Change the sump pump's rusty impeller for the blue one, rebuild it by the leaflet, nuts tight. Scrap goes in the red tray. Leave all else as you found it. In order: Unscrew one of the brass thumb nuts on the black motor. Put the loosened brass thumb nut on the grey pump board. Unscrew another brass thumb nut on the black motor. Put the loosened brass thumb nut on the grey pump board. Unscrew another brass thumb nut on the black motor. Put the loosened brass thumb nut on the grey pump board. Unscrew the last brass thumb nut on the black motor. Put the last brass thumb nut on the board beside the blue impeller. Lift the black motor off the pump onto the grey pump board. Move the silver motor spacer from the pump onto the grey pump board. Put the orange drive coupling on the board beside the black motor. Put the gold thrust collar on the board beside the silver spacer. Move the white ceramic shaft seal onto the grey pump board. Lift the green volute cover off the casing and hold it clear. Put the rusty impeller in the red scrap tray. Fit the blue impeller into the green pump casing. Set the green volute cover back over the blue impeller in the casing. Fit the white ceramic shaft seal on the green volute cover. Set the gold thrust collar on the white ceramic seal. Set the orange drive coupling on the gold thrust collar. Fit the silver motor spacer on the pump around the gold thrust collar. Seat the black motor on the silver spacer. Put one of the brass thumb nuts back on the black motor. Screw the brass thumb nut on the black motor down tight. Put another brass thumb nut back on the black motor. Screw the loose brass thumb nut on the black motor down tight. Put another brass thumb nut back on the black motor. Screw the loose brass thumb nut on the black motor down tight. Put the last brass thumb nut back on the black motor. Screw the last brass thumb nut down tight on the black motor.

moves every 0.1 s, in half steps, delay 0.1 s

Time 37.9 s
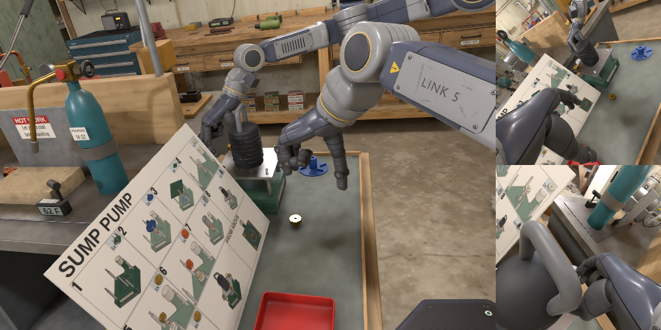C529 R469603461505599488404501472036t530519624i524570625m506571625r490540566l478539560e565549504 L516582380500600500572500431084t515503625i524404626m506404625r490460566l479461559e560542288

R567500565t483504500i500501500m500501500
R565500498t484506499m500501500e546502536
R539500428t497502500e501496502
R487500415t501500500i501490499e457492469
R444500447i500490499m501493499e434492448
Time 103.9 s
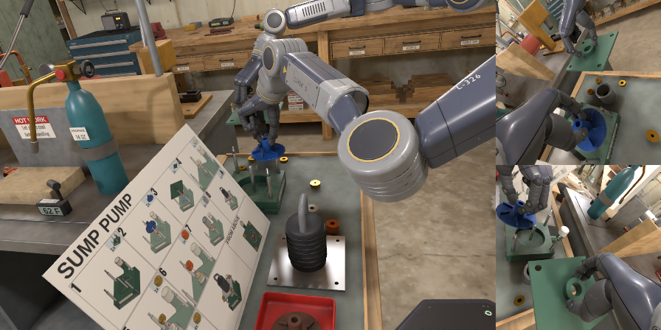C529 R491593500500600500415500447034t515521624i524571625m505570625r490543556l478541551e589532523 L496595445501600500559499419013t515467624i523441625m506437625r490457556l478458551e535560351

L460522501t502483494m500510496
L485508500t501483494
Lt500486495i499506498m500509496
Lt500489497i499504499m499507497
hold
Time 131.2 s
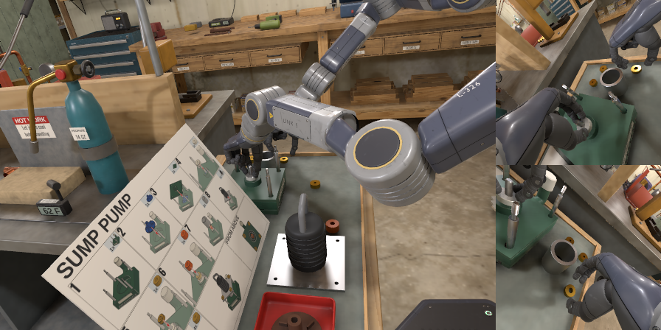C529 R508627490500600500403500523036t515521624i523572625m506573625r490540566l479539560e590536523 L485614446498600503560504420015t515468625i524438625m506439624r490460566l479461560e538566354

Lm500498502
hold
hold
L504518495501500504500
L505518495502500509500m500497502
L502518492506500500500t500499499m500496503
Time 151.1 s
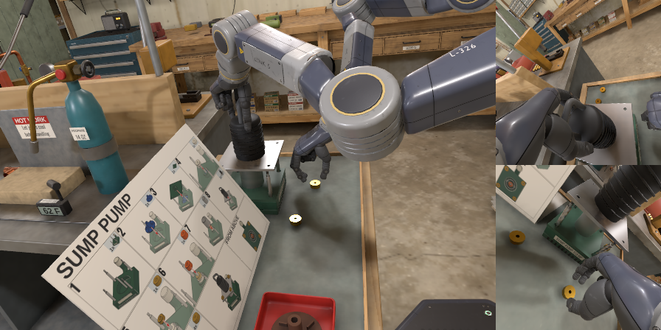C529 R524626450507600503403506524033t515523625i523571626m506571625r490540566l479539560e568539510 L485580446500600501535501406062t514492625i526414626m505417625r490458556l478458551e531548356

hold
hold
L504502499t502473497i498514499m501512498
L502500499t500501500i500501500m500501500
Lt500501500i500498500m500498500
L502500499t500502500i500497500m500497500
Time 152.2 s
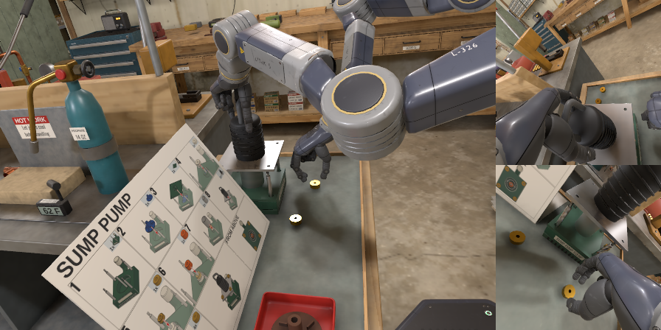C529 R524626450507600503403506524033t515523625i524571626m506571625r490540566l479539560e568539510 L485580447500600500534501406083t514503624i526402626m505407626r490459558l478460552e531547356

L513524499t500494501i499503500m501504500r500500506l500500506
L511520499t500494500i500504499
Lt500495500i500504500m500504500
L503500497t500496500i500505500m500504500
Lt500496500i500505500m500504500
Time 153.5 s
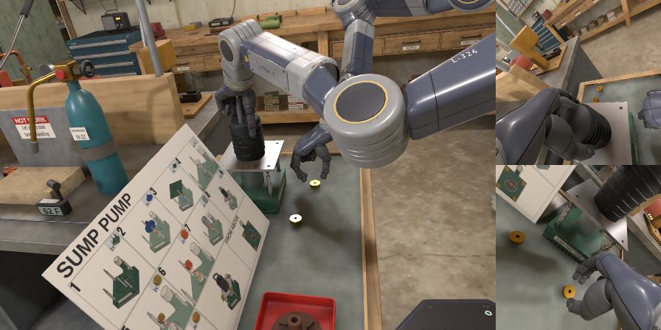C529 R524626450507600503403506524033t515523625i524571626m506571625r490540566l479539560e568539510 L487584447500600500534500406065t515494625i524413625m506413625r490460565l479461559e531550356

Lr500500497l501500497
Lt505446482i498530495m500529492r500500497
L502496499l501500498
L502492499r500500497l500500498
L502486499
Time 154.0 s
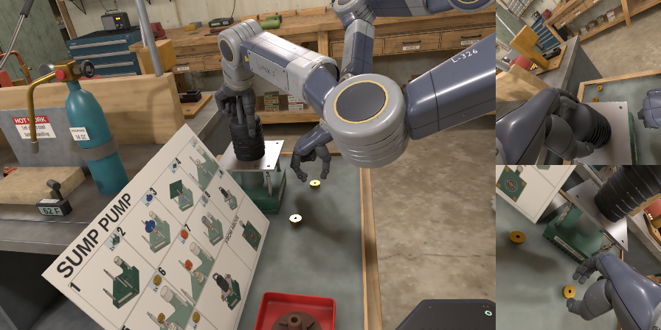C529 R524626450507600503403506524033t515523625i524571626m506571625r490540566l479539560e568539510 L487584447500600500535500406063t515492625i524414625m506414625r490460561l479461555e531550356

L502482499m499529492r500499497l500500498
L501480498
L497478497
L497480497r499499499l500499499
L499482498e495484503
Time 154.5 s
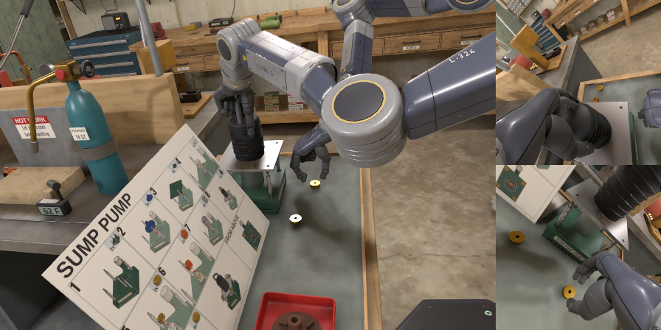C529 R524626450507600503403506524033t515523625i523571626m506571625r490540566l479539560e568539510 L485583446500600500535500406063t515492625i525414625m506414625r490459557l479461553e531549356

hold
L501474496t505446482r500498499l500499499
hold
hold
L507494498
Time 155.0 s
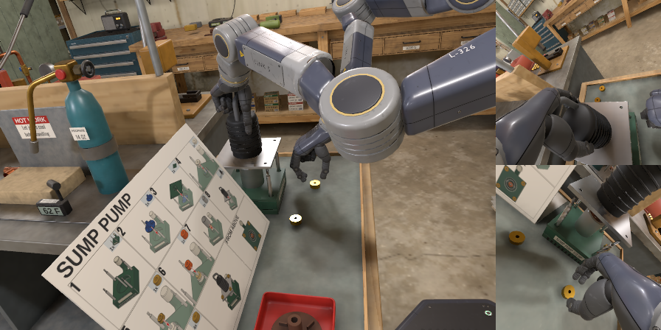C529 R524626450507600503403506524033t515523625i524571626m506571625r490540566l479539560e568539510 L485582446500600500534500406063t515492625i525414625m506414625r490457556l478459551e531548356

L507500498501498498500
L505500495
L505496495
hold
L507490498
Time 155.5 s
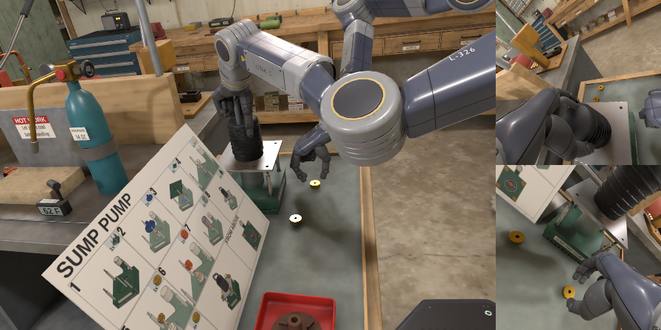C529 R524626450507600503403506524033t515523625i524571626m506571625r490540566l479539560e568539510 L485584446501600500535500406063t515492625i525414625m506414625r490457556l478459551e531549355

L504490499
L504490501
L502488499
L501486496
L502486494
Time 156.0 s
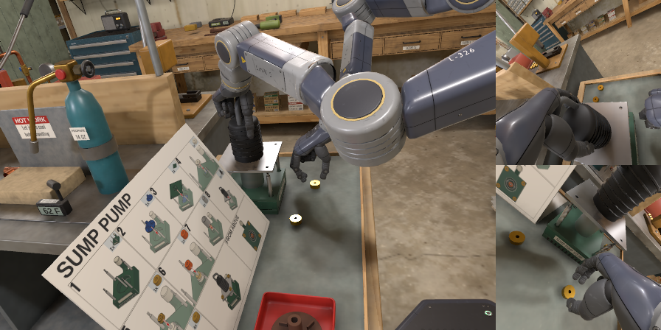C529 R524626450507600503403506524033t515523625i524571626m506571625r490540566l479539560e568539510 L485585447501600500535500406063t515492625i525414625m506414625r490457556l478459551e531549356

L504488493
L505492495
L505496497
hold
hold
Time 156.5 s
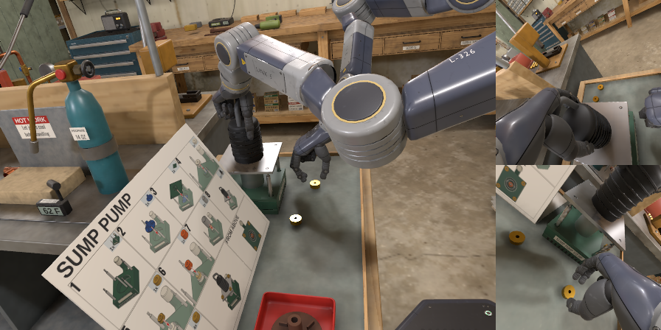C529 R524626450507600503403506524033t515523625i524571626m506571625r490540566l479539560e568539510 L485586446501600500535500406063t515492625i525414625m506414625r490457556l478459551e531550355

hold
L505486497
hold
L505486497
L507484496
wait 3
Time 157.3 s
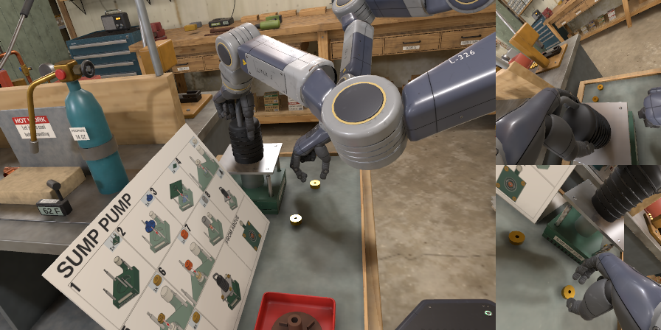C529 R524626450507600503403506524033t515523625i524571626m506571625r490540566l479539560e568539510 L486585446501600500535500406063t515492625i525414625m506414625r490457556l478459551e531550355

L503496497
L503504497
L505504497
L505508497t502458490i498522497m500522495
L505504495t500485499i499508500m500508499
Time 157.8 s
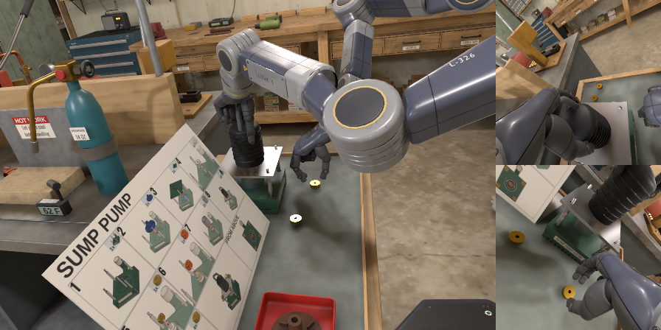C529 R524626450507600503403506524033t515523625i524571626m506571625r490540566l479539560e568539510 L485589446501600500535500406064t515492625i525414625m506414625r490457556l478459551e532552355

Lt500501500i500499500m500499500
Lt500502500i500498500m500498500
Lt501503500i500497500m500497500
L504502495498500499500t501503499i500496500m500497500
Lt500511499i500489500m500489500r500502504l500500503
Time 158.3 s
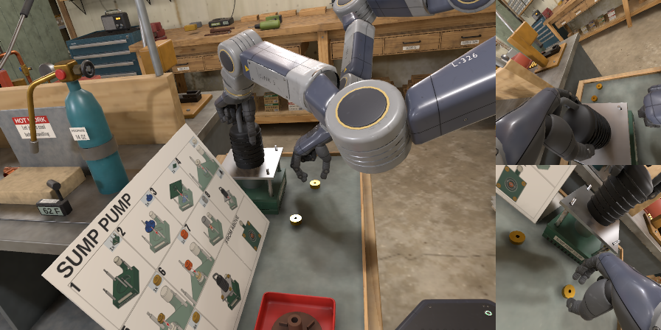C529 R524626450507600503403506524033t515523625i524571626m506571625r490540566l479539560e568539510 L486588446501600500535500406072t515496624i524409625m506409626r490457556l478459551e532552355

Lm500488499r500501504l500501503
Lt500505500i499493500m500493500r500501507l501502506
Lm500501500r500501505
Lt500498501i499499500m500505500r500501505l500500503
Lr500500502l500500502
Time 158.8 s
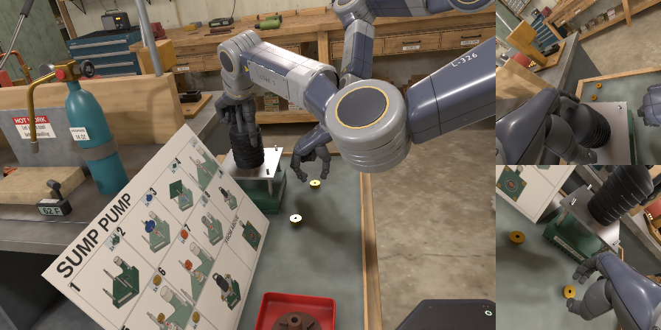C529 R524626450507600503403506524033t515523625i524571626m506571625r490540566l479539560e568539510 L486589446501600500535500406090t515504624i524398625m506402625r490460564l478461558e532552355

Lr500500502
Lt500499500
hold
L501500498
L499502498
Li500501500
hold
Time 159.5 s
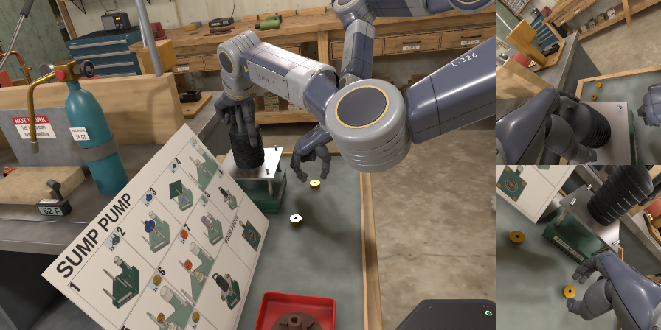C529 R524626450507600503403506524033t515523625i524571626m506571625r490540566l479539560e568539510 L486589446501600500535499406087t515503625i523398625m506404625r490460566l478461559e532552356

hold
R505512497t500501500i500498500m500499500
R507524496
R507526498i500499500
R504520499t500505500i500496500m500496500
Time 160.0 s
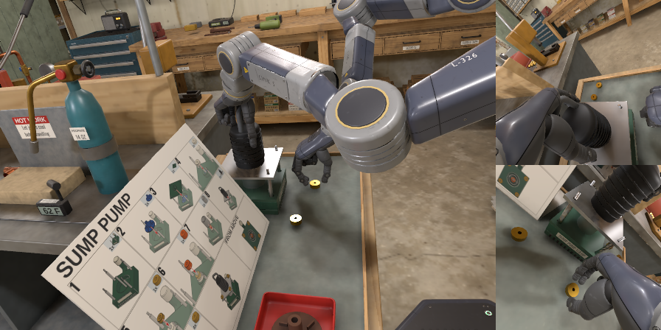C529 R525630449507600503403506524031t515524625i523570626m506570625r490540566l479539560e568541509 L485589446501600500535499406087t515503625i523399625m506404625r490460566l478461559e532552356

R502512499t500505500i500494500m500495500
Rt500505500i500494500m500495500
R501500498t500505500i500494500m500495500
Rt500500499i500498500m500495500 L502494499
Rt500504499i500497499m500499499 L502470499
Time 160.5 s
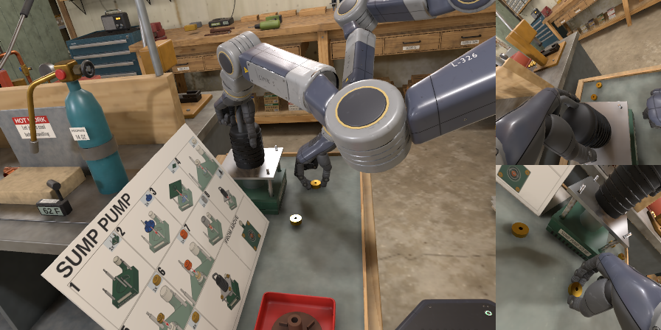C529 R525632450507600503403506524021t515528625i524564626m506564626r490540566l479539560e568544509 L485589446501600500535499406087t515503625i523399625m506404625r490460566l478461559e532552356

Rt501511497i499495498m500497498r500500498l500500498 L502442499
Rt501516496i499493498m500495498r500500497l501500497 L502418499i500502500e488454505
Rt501516496m500494498 L503406497500498500500t500496500i500504500m500504500e488448505
Ri499492498r500500497l501501497 L506414487500490500500t500489500i500512500m500512500e491458495
Rt502514496m500493497r500500497 L510434478502480499500t500489500i500512500m500512500e493474481
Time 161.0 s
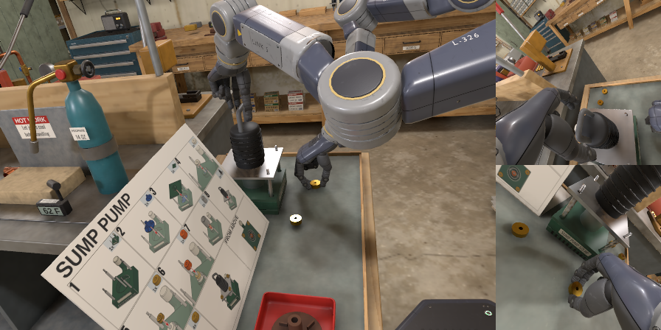C529 R525632450507600503403506524019t515530624i524563626m506564625r490540563l479539556e568543509 L486569445501600500538500408076t515498625i523405626m506409625r490460566l478461559e529541356

R501496498l500500498 L513464462503470497500t500489500i500511500m500512500e496494462
R501488498r500500497l500500498 L517492449503466497500t500490500i500511500m500512500e500512448
R500470500e497478503 L518508443502466499500t500490500i500511500m500512500e506522443
R499450504r499501497l500501498e498462508 L522518446503466497500t500491500i500512500m500505500e509524446
R491430516502502501500e506444516 L522526450503464497500t500498500i500505500m500504500
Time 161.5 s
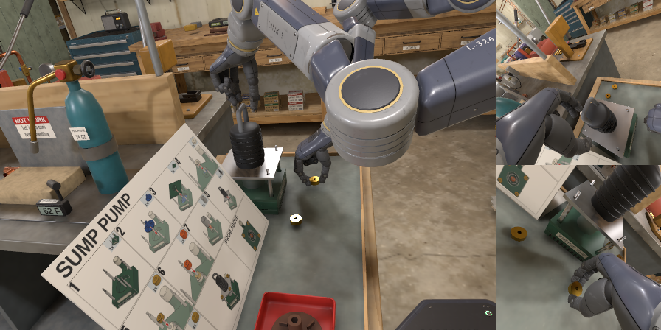C529 R525628450507600503403506524019t515529624i524563626m507564625r491540559l479540553e568541509 L489565434502600503562501422043t515483625i523423626m506427625r490460566l478461559e529543345

R484418529e512434516 L521534456503464497500t500497500i500504500m500502500
R475414537501502498500r500501498l500501499 L521540462503466497500
R465416542501502498500 L521544469501466498500t500493499i500505499m500503499r500500498l501500499
R449426540501502498500 L522548475501466498500t500498500i500502500m500501500r500501500l501500500
R434438533501504498500e498452493 L521552479503466497500i501500500m500499500r500500501
